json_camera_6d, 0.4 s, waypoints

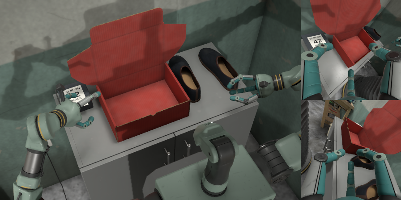R 312 -30 1440, -94 21 28, -3 -84 54, 34, tips 0 -25 147, 22 13 146, -22 13 146. L -220 12 1319, 43 -30 85, 68 -51 -52, 100, tips 0 58 147, 50 -29 147, -50 -29 147. Base. Camera 1302, -2 -62 -79
{"right": {"position": [0.312, -0.030, 1.440], "rotation": [-0.347, -0.498, -0.794, -0.025, -0.842, 0.539], "gripper": 0.034, "thumb": [0.000, -0.025, 0.147], "index": [0.022, 0.013, 0.146], "middle": [-0.022, 0.013, 0.146]}, "left": {"position": [-0.220, 0.012, 1.319], "rotation": [-0.592, -0.806, 0.016, 0.683, -0.512, -0.520], "gripper": 0.100, "thumb": [0.000, 0.058, 0.147], "index": [0.050, -0.029, 0.147], "middle": [-0.050, -0.029, 0.147]}, "base": [0.000, 0.000, 0.000]}

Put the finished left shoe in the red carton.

{"right": {"position": [0.295, -0.130, 1.494], "rotation": [-0.237, -0.520, -0.821, 0.432, -0.813, 0.390], "gripper": 0.034, "thumb": [0.000, -0.025, 0.146], "index": [0.022, 0.013, 0.147], "middle": [-0.022, 0.013, 0.147]}, "left": {"position": [-0.220, 0.012, 1.319], "rotation": [-0.592, -0.806, 0.017, 0.683, -0.513, -0.520], "gripper": 0.100, "thumb": [0.000, 0.057, 0.147], "index": [0.051, -0.029, 0.147], "middle": [-0.051, -0.029, 0.147]}, "base": [0.000, 0.000, -0.001]}
